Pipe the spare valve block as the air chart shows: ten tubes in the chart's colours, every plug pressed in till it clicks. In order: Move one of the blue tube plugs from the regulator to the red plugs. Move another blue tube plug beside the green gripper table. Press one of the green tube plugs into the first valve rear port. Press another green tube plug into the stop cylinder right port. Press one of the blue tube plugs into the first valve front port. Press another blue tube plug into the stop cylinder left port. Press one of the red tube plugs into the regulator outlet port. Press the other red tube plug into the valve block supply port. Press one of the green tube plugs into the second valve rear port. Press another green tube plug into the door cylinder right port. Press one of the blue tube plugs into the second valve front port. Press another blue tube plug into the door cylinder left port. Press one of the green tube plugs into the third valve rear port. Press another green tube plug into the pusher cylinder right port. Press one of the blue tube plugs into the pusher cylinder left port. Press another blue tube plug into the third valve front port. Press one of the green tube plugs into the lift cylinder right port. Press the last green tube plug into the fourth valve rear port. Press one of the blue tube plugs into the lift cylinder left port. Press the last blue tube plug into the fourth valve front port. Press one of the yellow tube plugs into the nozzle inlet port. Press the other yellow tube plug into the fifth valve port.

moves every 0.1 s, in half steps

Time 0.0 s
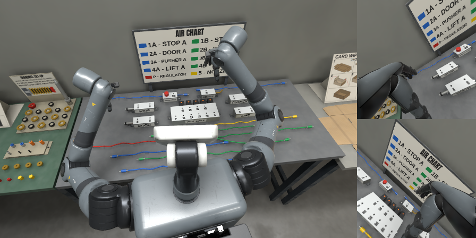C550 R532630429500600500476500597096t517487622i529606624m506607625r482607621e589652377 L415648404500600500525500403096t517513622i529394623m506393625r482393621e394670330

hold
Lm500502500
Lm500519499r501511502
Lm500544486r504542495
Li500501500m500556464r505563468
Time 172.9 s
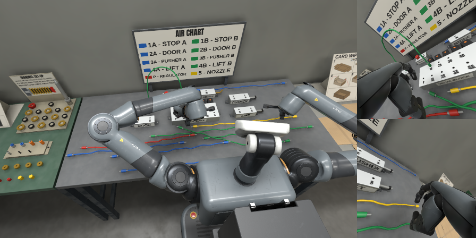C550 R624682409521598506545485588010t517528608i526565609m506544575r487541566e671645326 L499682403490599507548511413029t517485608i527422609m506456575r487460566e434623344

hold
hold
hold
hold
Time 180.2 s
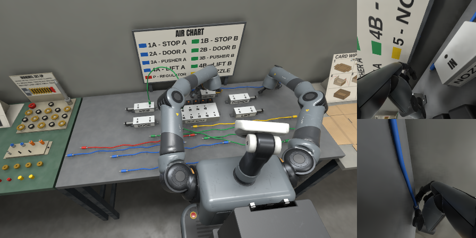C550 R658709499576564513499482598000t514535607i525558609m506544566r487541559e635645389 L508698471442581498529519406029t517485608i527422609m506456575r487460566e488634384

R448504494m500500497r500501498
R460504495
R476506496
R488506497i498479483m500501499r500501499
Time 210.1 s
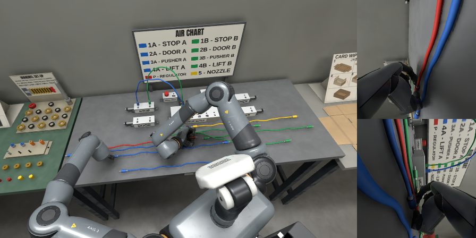C550 R513710393575564519499474596005t517531607i525561609m506544574r487541566e534620379 L368710378424565494518512402004t517468608i525439609m506456575r487460566e408642277

Ri500495499 Li500505500
Ri500495500 L500502500i500505500
Rt501499500i500500501 Lt500498500
Rt502508496i500491495m500500499r500500499 Lt501496498i499505498m500500499
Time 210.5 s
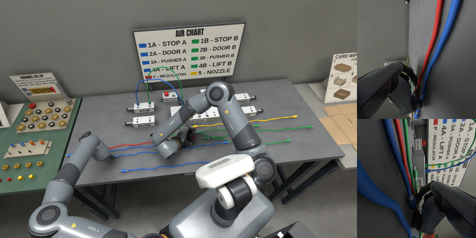C550 R513710393574564519499473596003t517531607i525558609m506544574r487541566e534620379 L368709378424565494518512402002t517468608i525443609m506456575r487460566e408642277

Rt503518491i499483489m500500497r500500497 Lt503486493i499513492m500500497r500500498
Rt504523487i498478484 Lt504478487i498520485r500500497
Rm500500497r500500497 Lt504477487i498521485m500500497
R500500500500500502500t505523488m500500497r500500497 L500500500500500498500m500500497r500500497
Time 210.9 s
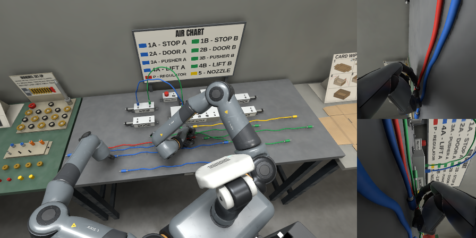C550 R513710393574564519499473596000t514534606i525557609m506544571r487541563e534620379 L368710378424565494518512402000t516466607i525443609m506456572r487460564e408642277

R500496500500500506500i498478484m500500497 L502498500500500496500i498522484m500500497r500500497
R498490502497502512500t507523488m500500497r500500497 L504492500499498488500t505476486m500500497
R494482502495502520500t507521489i498479485m500500497 L506484500500498478500t505478487i498521485m500500497r500500497
R492478499494502532500t507517492i499482488m500500497r500501497 L506476500500496468500t504482490i498517488m500500497
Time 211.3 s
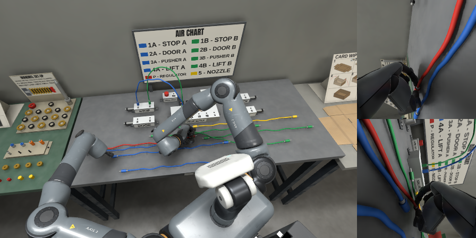C550 R512708393566573516503476597000t512535607i525557610m506544567r487541560e539618380 L369708378432573493520509402000t515466608i525443610m506456568r487460560e408641276

R494474498495504542500t507512494i499486491m500500497 L506472498501494458500t504486493i499514491m500500497r500499497
R494476500495504542500t506510495i499488492m500500497r500501497 L508472503505490454500t504487494i499513492m500500497r500499497
R494480500494504534500t506512494i499487491r500501498 L506478502509484457500m500500497
R496484500494502528500t506514493i499485489m500501498 L504484500511480459500t503488494i499512493m500499498r500499499
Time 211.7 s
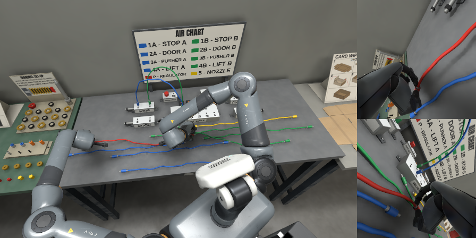C550 R510704392544589511511482598000t513535607i525556610m506544564r487542556e553613381 L372703378460591492532506405000t516466608i525443610m506456564r487459557e407641274

R496484500496502528500t505511495i499488492r500501499 L500486498511478461500r500498499
R494482500496502528500 L504482498511478461500
R492480497496502528500 L510480499511480461500
R490478497496502528500 L510480497509480461500
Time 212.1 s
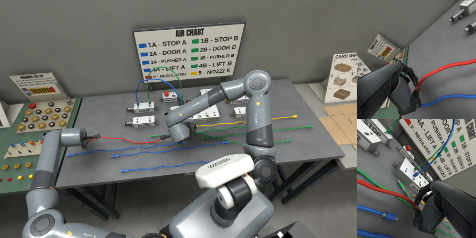C550 R508700392524597508515488598000t513535607i525556610m506545563r486543556e565612381 L374700378489599496547501412000t515466608i525443610m506455563r486457556e406643273

R490478499494500528500 L510478499507482460500
R484472497494498534500 L516474495507484458500
R475466492493496542500e571504487 L529466488509486455500
R467466484491492545500e569508487 L536464473513492461500
